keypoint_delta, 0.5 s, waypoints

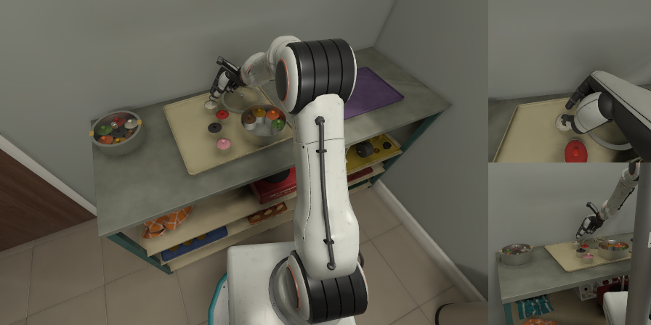R -129 624 779, -61 79 -2, -3 1 100, 5, tips 21 47 176, 22 85 178, 9 61 105, -14 58 92, -30 55 85. Camera 716, 0 82 57, 100 0 0

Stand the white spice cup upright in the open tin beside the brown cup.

R499495505508505498508505498t500501500i501499500m500500500r500499502l500500500
